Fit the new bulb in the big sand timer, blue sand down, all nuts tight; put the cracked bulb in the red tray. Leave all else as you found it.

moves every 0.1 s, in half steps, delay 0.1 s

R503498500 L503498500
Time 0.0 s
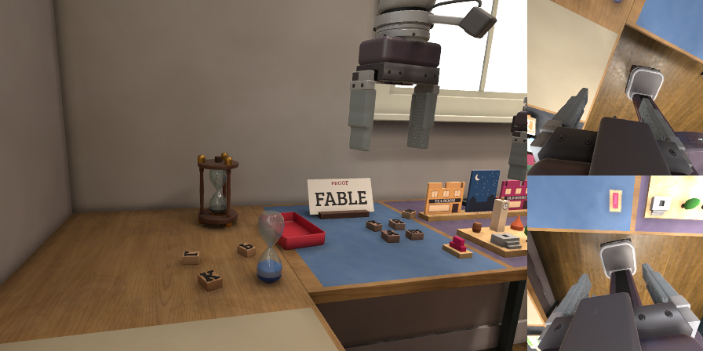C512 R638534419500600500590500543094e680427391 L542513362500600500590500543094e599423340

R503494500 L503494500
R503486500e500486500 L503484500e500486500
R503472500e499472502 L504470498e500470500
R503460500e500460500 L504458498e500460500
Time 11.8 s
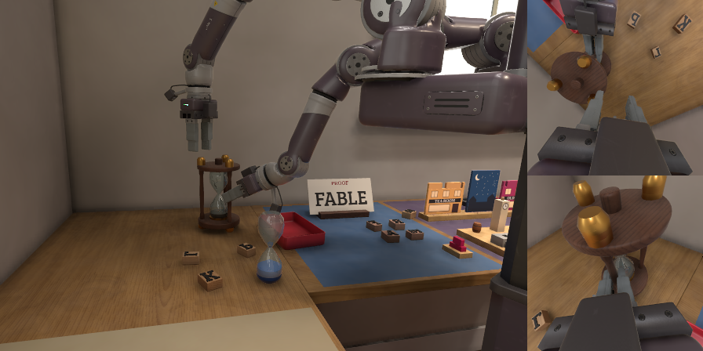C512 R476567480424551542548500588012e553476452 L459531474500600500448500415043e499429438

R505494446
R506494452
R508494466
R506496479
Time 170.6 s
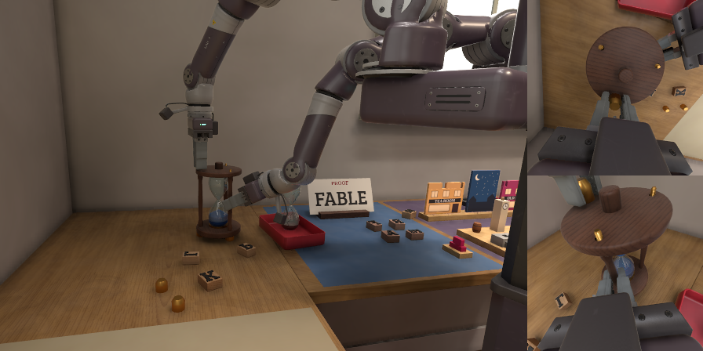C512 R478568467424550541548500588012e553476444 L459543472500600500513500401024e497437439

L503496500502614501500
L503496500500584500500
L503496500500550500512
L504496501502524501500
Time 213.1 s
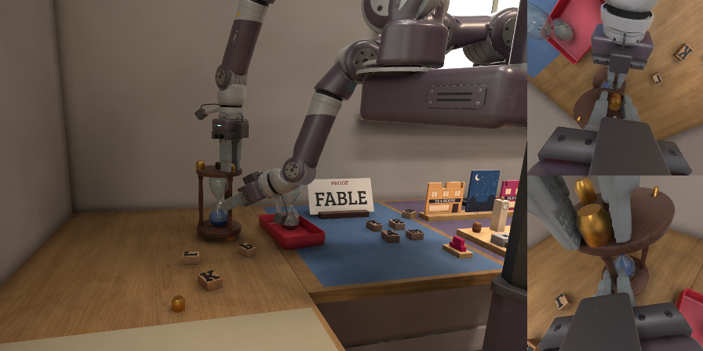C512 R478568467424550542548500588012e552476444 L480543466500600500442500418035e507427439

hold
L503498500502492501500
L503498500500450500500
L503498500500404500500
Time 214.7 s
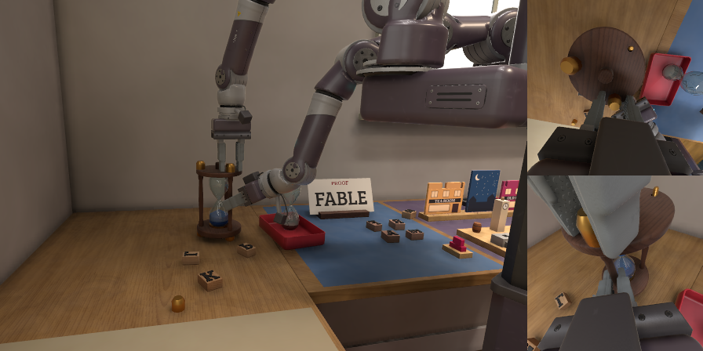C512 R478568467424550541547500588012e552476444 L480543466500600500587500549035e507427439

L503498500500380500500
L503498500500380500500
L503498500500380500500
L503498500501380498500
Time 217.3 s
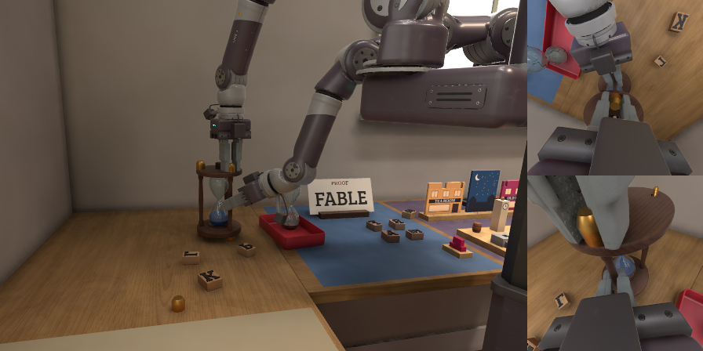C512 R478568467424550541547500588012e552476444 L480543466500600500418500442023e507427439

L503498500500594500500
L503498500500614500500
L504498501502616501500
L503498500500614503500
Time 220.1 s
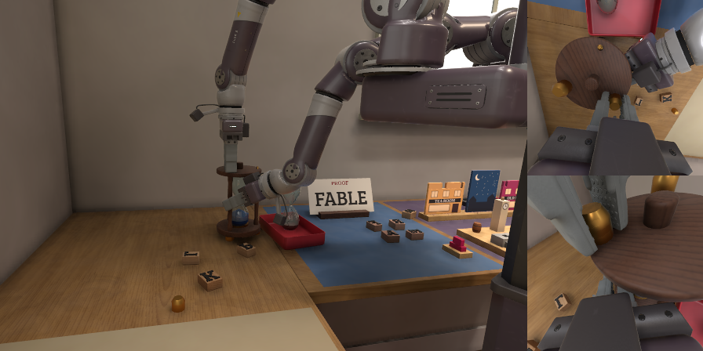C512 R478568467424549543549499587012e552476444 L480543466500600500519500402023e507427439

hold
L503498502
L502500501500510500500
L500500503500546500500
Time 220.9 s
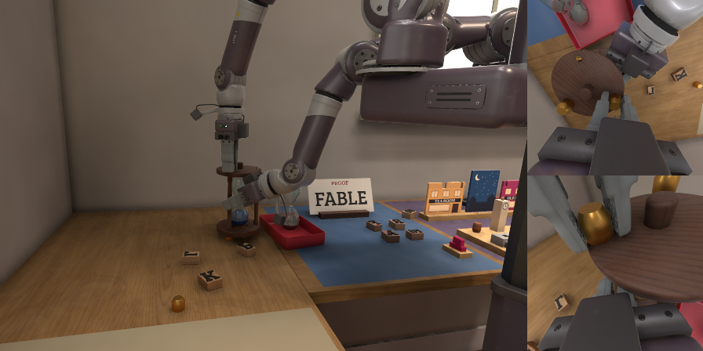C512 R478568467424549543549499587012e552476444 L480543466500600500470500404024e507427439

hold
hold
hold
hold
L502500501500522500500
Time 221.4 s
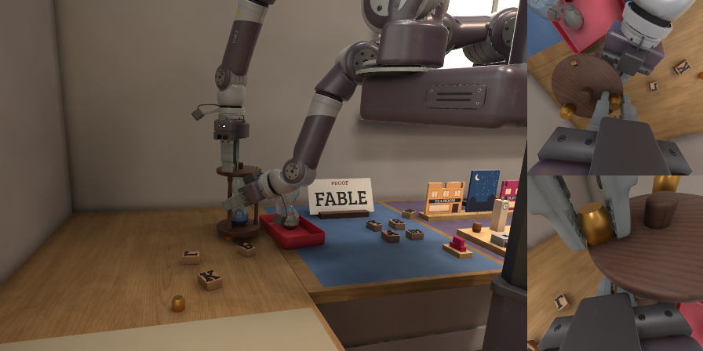C512 R478568467424549543548499588012e552476444 L480543466500600500466500406024e507427439

L502500501500540500500
L502500501500540500500
L504500501502528501500
L504500501502516501500
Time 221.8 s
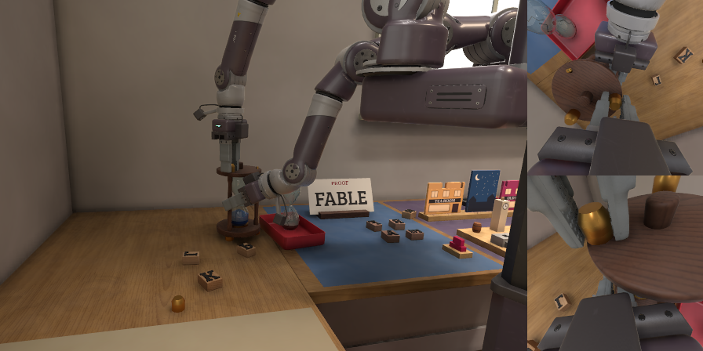C512 R478568467424549542548499588012e552476444 L480543466500600500446500416024e507427439

hold
hold
hold
hold
L503500500500502500515
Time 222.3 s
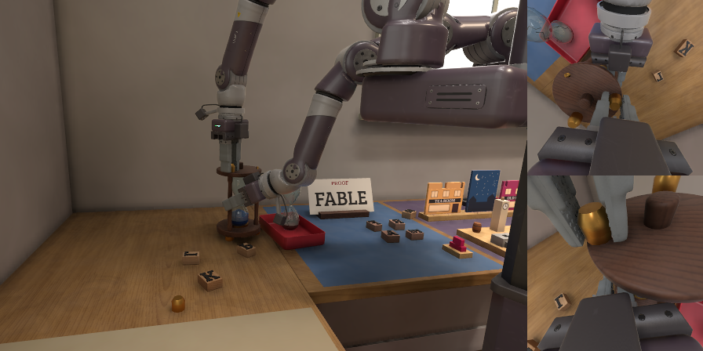C512 R478568467424549542548499588012e552476444 L480543467500600500443500418023e507427439

hold
hold
L502498501
hold
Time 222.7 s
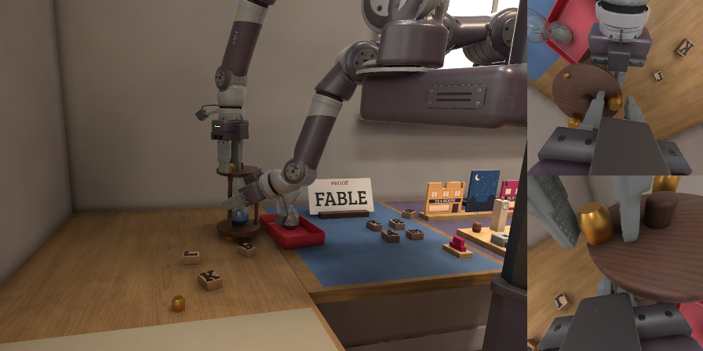C512 R478568467423549542548499588012e552476444 L480543467500600500442500418038e507427439

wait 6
L503496500
L503488500
L504476498500498500500
L502456494500494500500
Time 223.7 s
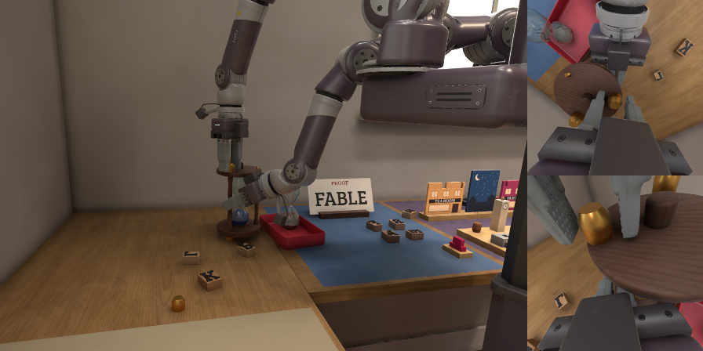C512 R478568467423549542548499588012e552476444 L480541466500600500443500418038e507426438

L500444483500488500507
L494456455500468500500
L487476428500446500500
L484494402498426499500
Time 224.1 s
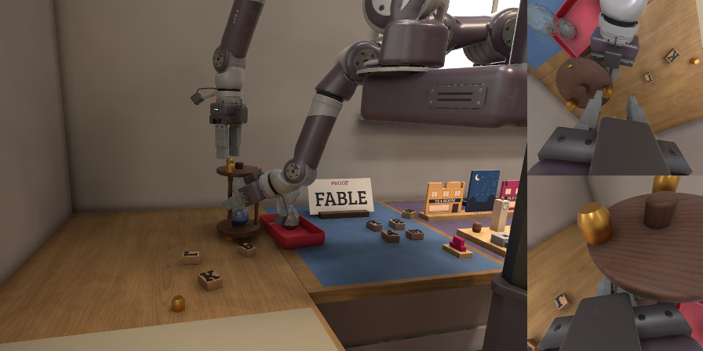C512 R478568467423549542548499588012e552476444 L478532458500600501463501407045e508417431

L481510386498412499500
L481530383498406499500
L483548387498402499500
L484564392497400500500
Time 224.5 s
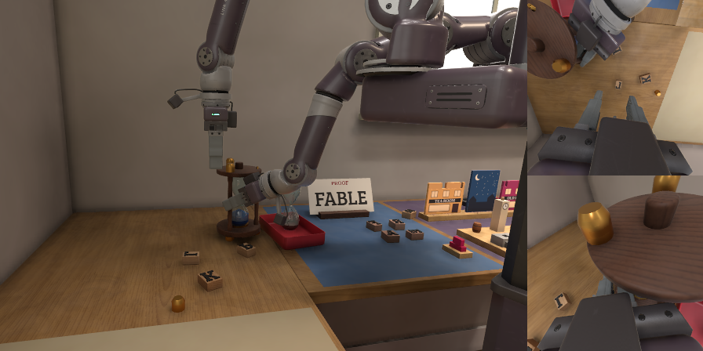C512 R478568467423549542548499588012e552476444 L473538434501600501530501405045e500418418

L486574399499402502500
L487582402499402502500
L486586406499404502500
L488588410497406500500
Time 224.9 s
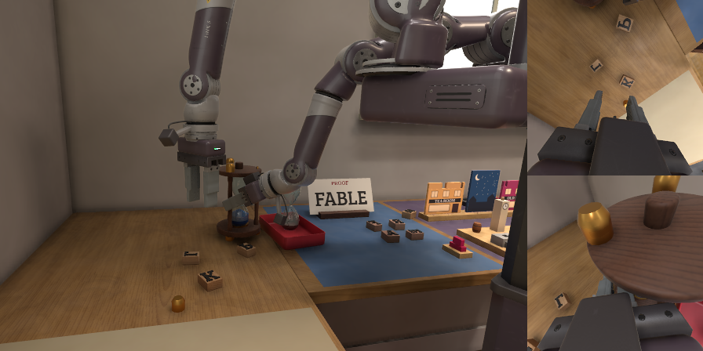C512 R478568467423549542548499588012e552476444 L469556413501600501586500449045e490432407

L488588413497408500500
L488586416499412502500
L489578422499420502500
L491564436499432502500
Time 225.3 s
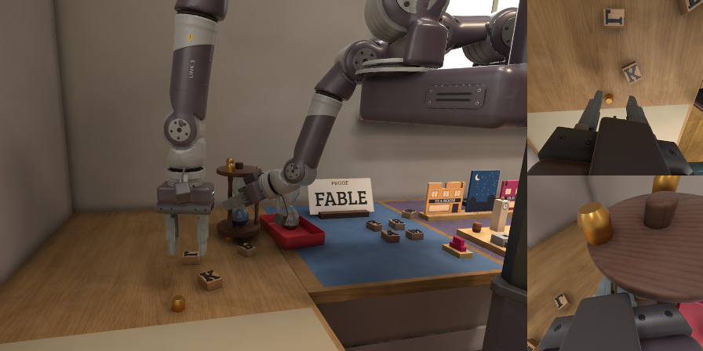C512 R478568467424549542548499588012e552476444 L465574396501600501599499510045e483449394

L493552450499446502500
L497534468499464502500
L500518480499480502500
L500506490499490502500
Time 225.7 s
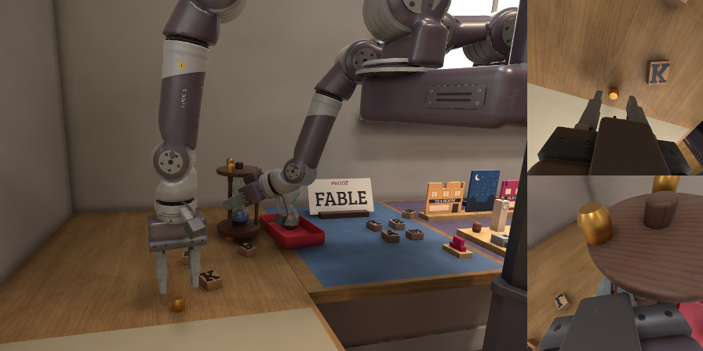C512 R478568467424549542548499588012e552476444 L464582388501600501592499539045e482457387

L501502496
L501500498
hold
hold
hold
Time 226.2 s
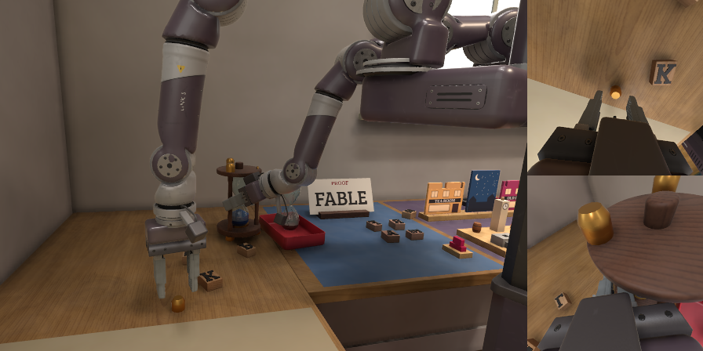C512 R478568467424549542548499588012e552476444 L464583387500600500591500541045e482458387

hold
L502506501
L502516501
L503526500
L504532501
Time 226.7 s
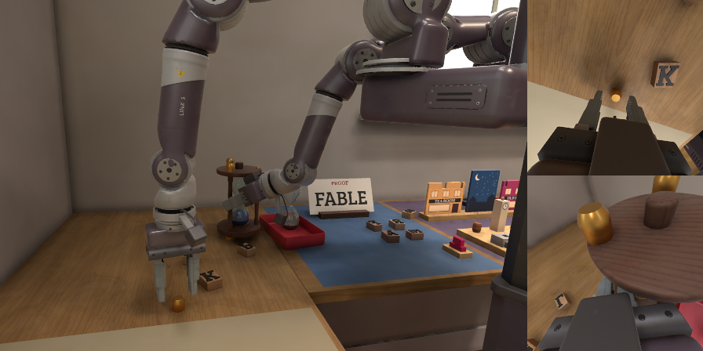C512 R478568467424549542548499588012e552476444 L463587387501600500591499541045e482461387

L504526501
L503516500
L503508500
hold
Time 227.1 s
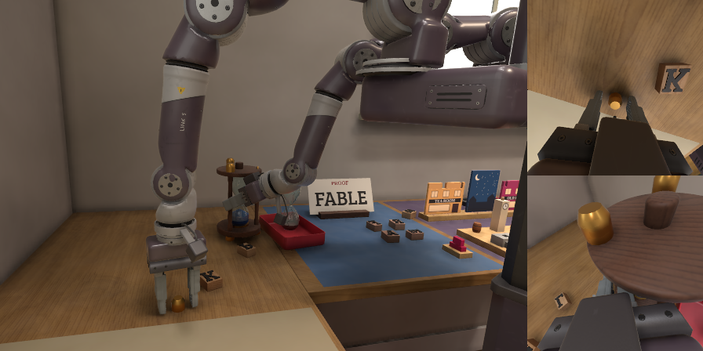C512 R478568467424549542548499588012e552476444 L464591387501600500591499541045e482466387

hold
L500498500499500502476
hold
hold
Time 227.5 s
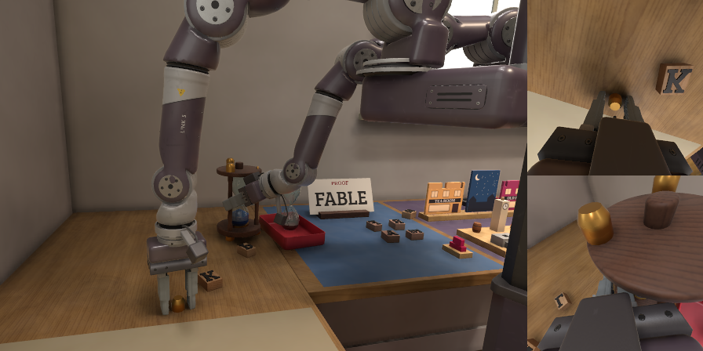C512 R478568467424549542548499588012e552476444 L464591387500600500591500541024e482466387

L503498500500500500496
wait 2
L503486500
L503474502500498500500
L502454511500488500500
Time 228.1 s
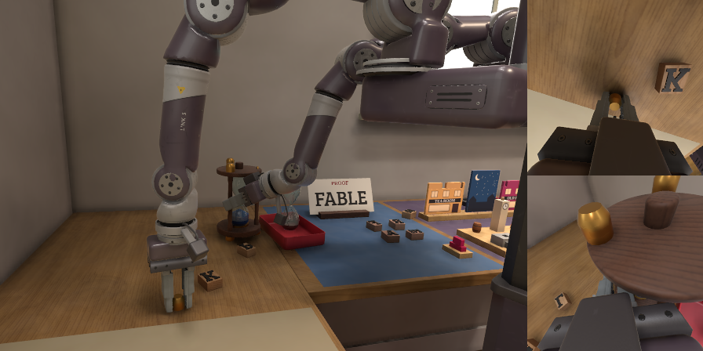C512 R478568467424549542548499588012e552476444 L464589387500600500591500541023e482464388

L502436524500476500500
L502424547501450498500
L501418568501426498500
L500412583501410498500
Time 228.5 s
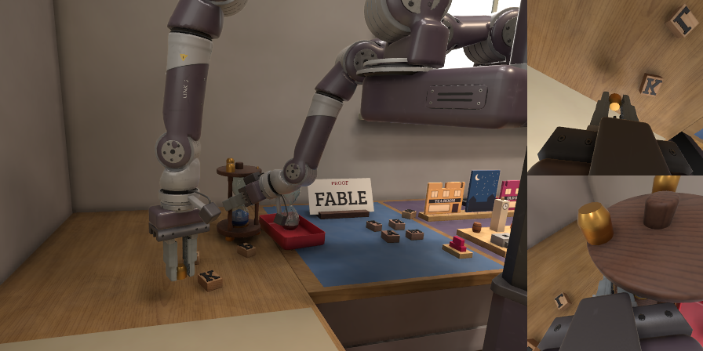C512 R478568467424549542548499588012e552476444 L464574396500600500572501570023e483449395

L501408588501404498500
L501406591501402498500
L501406591503402500500
L501406591503402500500
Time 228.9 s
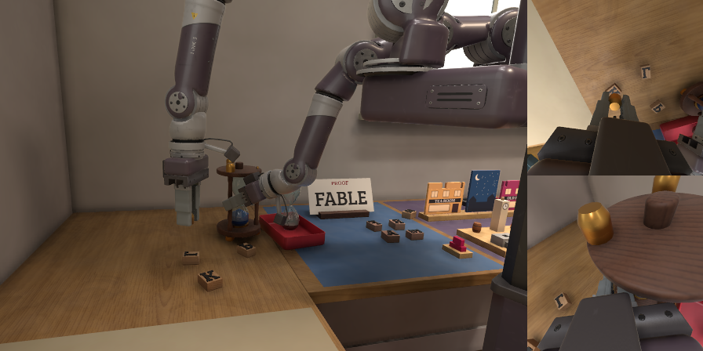C512 R478568467423549542548499588012e552476444 L464554415499600499508501600023e489432408

L500406596501398498500
L499412600501398498500
L500418603503398500500
L501426608503396500500
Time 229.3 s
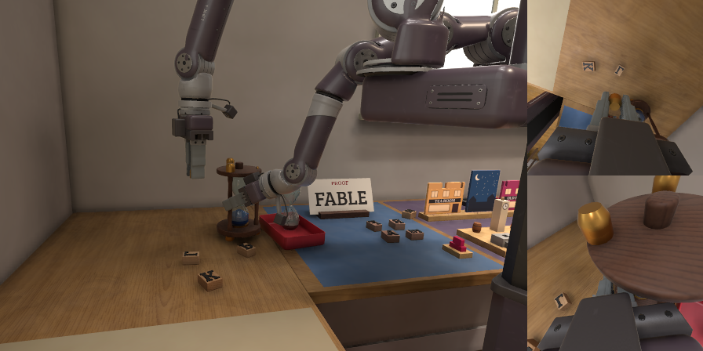C512 R478568467423549542548499588012e552476444 L464536436499600499437500578023e498419419

L501438614501396498500
L499454620501394498500
L500470626503396500500
L501490621502402501500
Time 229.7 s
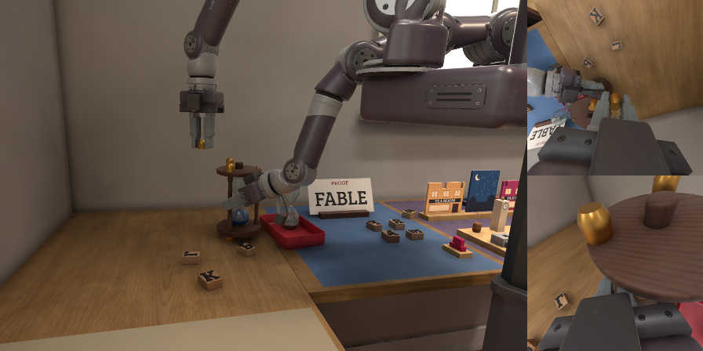C512 R478568467424549542548499588012e552476444 L464526461500600499401500512023e503419431

L503508612502404501500
L502524584502416501500
L502534554502432501500
L502532527502454501500
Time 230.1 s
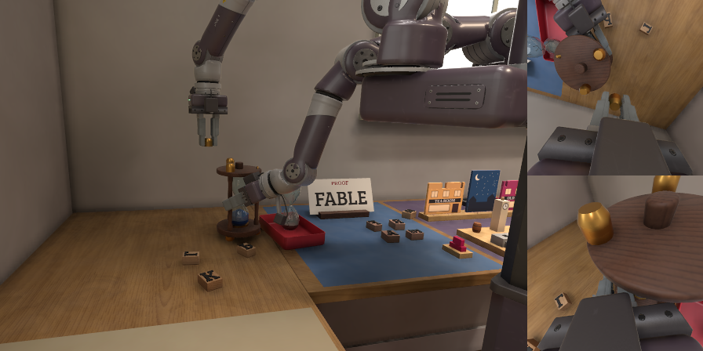C512 R478568467424549542548499588012e552476444 L464530480501600499412500452023e503430441

L503520510503474502500
L503510502502488501500
L503504500500496500500
hold
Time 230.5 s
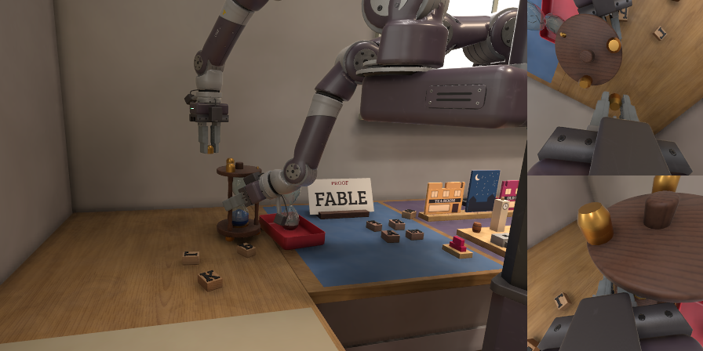C512 R478568467423549542548499588012e552476444 L464534481500600500419500442023e502433442

hold
L503498500
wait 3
L514498498
L528498499500504500500
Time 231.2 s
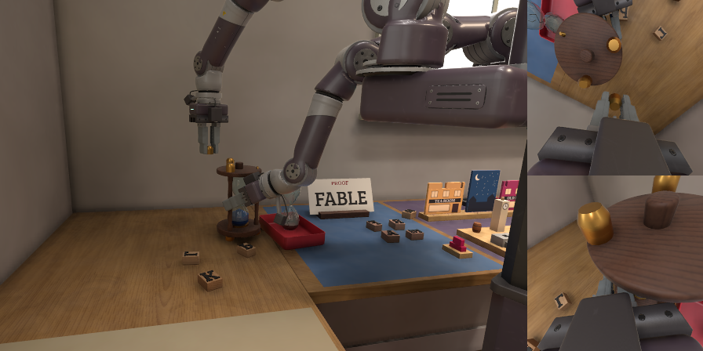C512 R478568467424549542548499588012e552476444 L464534481500600500419500442023e503432442

L550496497500508500500
L571496496500512500500
L594496496500516500500
L606498495500520500500
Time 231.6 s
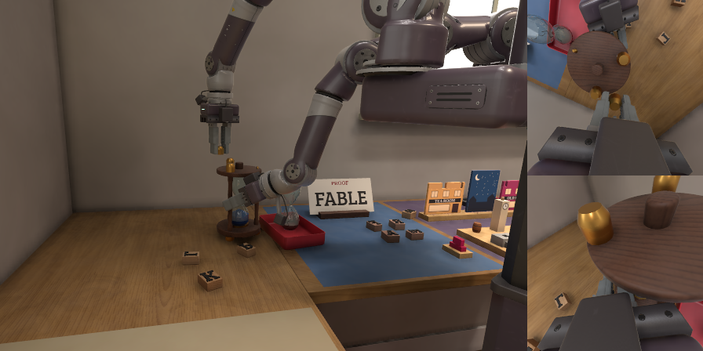C512 R478568467423549542548499588012e552476444 L476534480499600500415500447023e510426443

L599498495498518499500
L581498496500514497500
L554498498501510498500
L533498500500506500500
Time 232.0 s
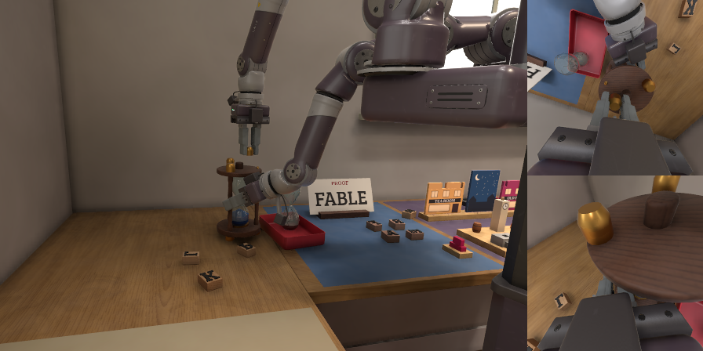C512 R478568467423549542548499588012e552476444 L495534479500600500409500458023e519420444

L518498499
L510498500
hold
L503498500500502500500
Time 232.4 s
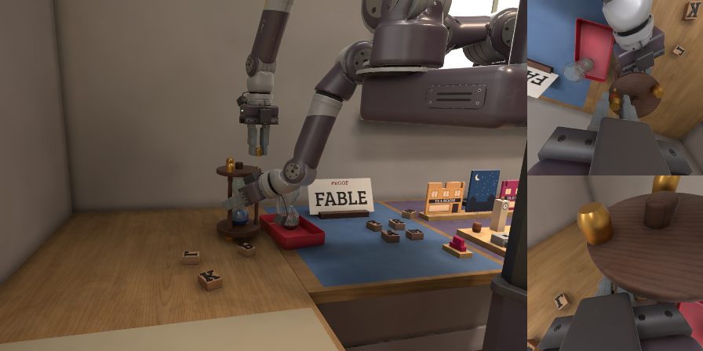C512 R478568467423549542548499588012e552476444 L498534479500600500409500460023e520420444

hold
hold
hold
L503506500
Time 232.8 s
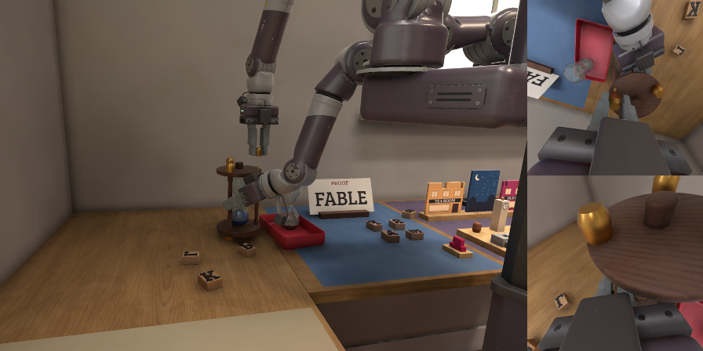C512 R478568467423549542548499588012e552476444 L498534479500600500408500460023e520420444

L503514500
L503522500
L502526501
L503524500
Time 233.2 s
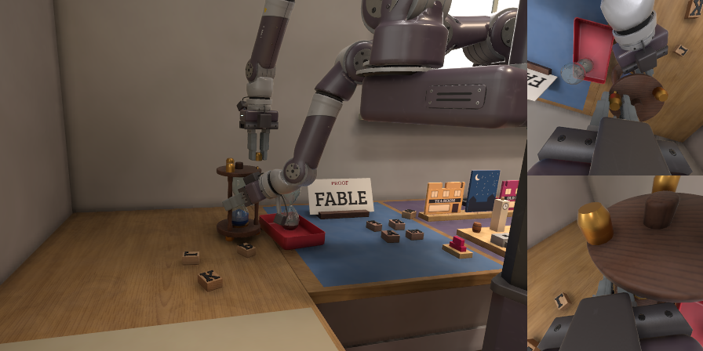C512 R478568467423549542548499588012e552476444 L498539479500600500408500460023e519423446

L503516500
L503510500
L503508500
hold
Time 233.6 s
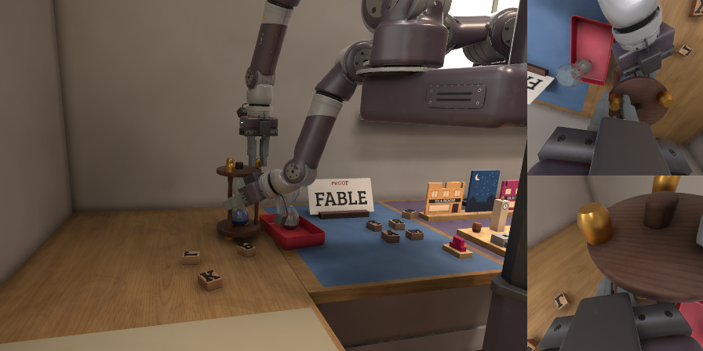C512 R478568467423549542548499588012e552476444 L498542479500600500408500460023e518426447

L503500500
hold
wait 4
L503500500500548500500
L503500500500598500500
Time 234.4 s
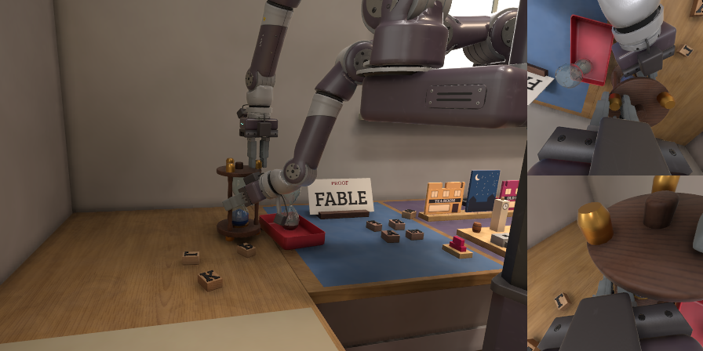C512 R478568467423549542548499588012e552476444 L498543479500600500404500474023e518426447

L503500500500618500500
L503498500500620500500
L502498501500620500500
L502500501499620502500
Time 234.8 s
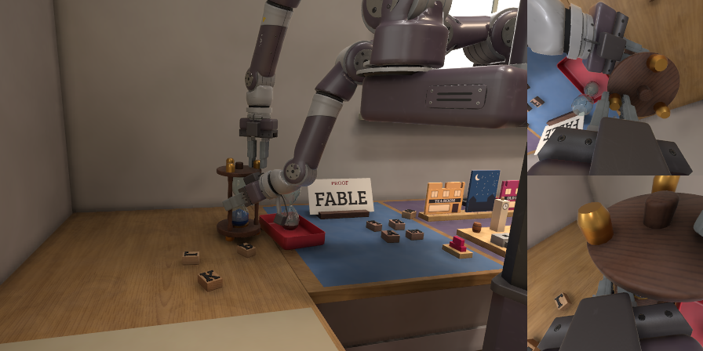C512 R478568467423549542548499588012e552476444 L498543479501600500419500558023e518426447

L503500500500620503500
L503500500502620501500
L500498500502620501500
L502498501502620501500
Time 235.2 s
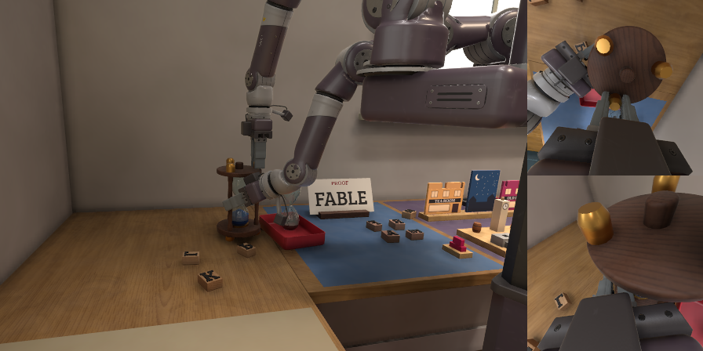C512 R478568467423549542548499588012e552476444 L498543479501600500495500600023e518426447

L502498501500620503500
L502500501500620503500
L503500500502620501500
L503500500502620501500
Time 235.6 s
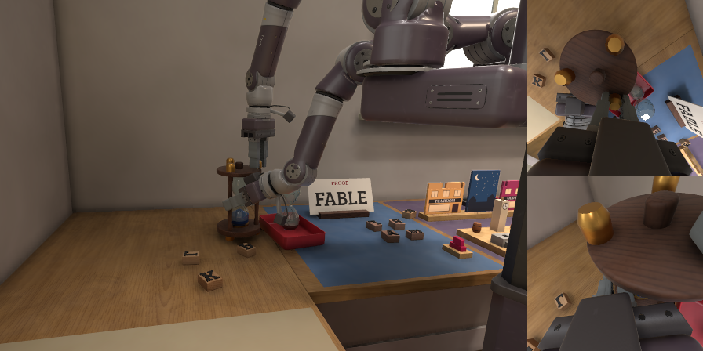C512 R478568467423549542548499588012e552476444 L498543479500600500575500567023e518426447

L503498500500620500500
L502498501500620500500
L503498500500620500500
L503500500502622501500
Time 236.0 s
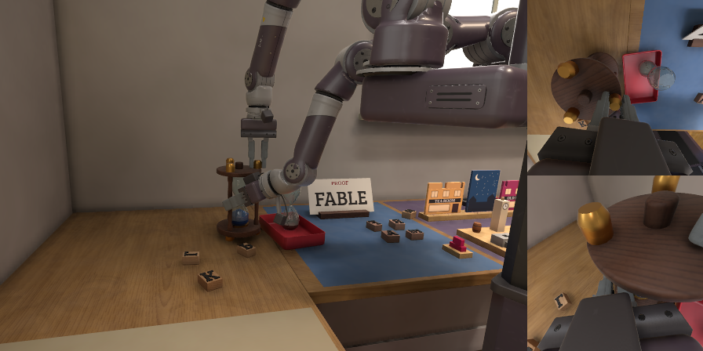C512 R478568467424549542548499588012e552476444 L498543479501600500599499483023e518426447

L503500500502620501500
L503498500500620503500
L502498501500620503500
L502498501502618501500
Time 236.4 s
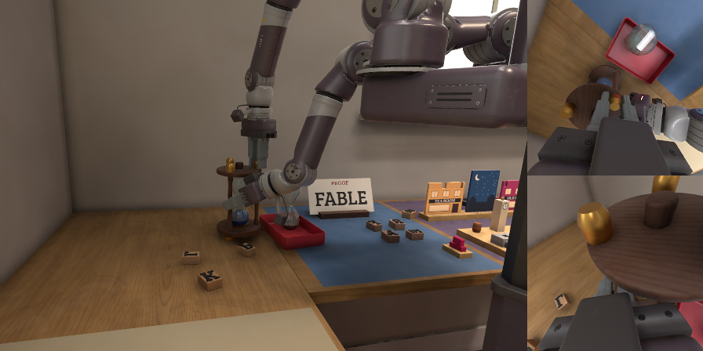C512 R478568467423549542548499588012e552476444 L498543479500600500549499413023e518426447

L502498501502622501500
L502498501502620501500
L502498501502620501500
L503500500502614501500
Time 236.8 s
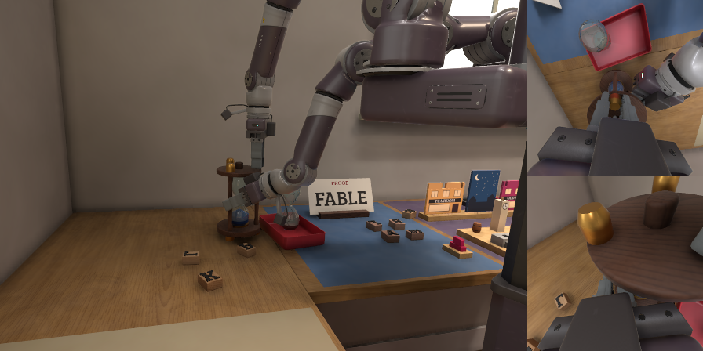C512 R478568467423549542548499588012e552476444 L498543479501600499462499408023e518427447

L503500500502584501500
L503500500502552501512
L502500501503524500500
hold
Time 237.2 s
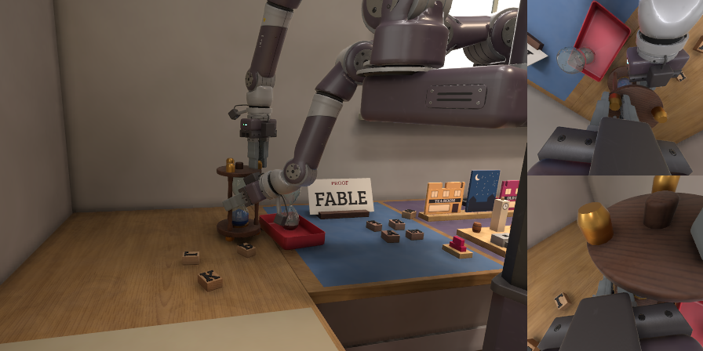C512 R478568467423549542548499588012e552476444 L498543479500600500426500433035e518427447

L501498498
L504496498500490500500
L503496500500450500500
L503498500500406500500
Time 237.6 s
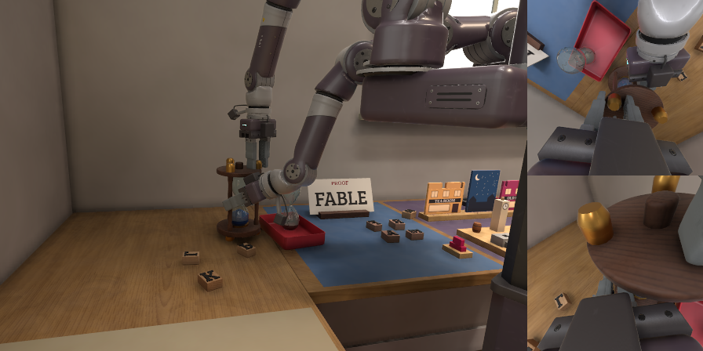C512 R478568467423549542548499588012e552476444 L498543479500600501437501422035e518426447

L503498500500386500500
L503498500500380500500
L503498500500380500500
L503498500498380499500
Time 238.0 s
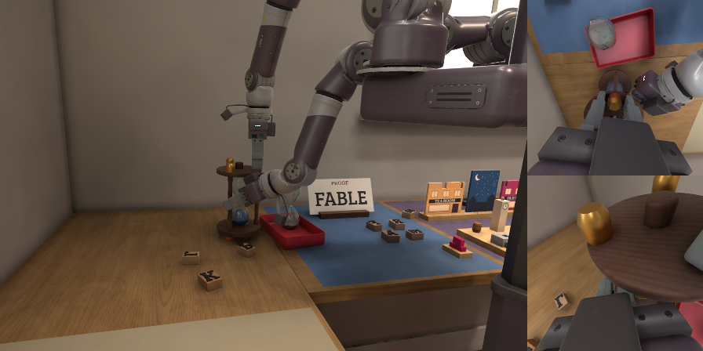C512 R478568467423549542548499588012e552476444 L498543479500600501520501402035e518426447

L502498501498380499500
L502498501500378500500
L504498501500382500500
L506498499500382500500
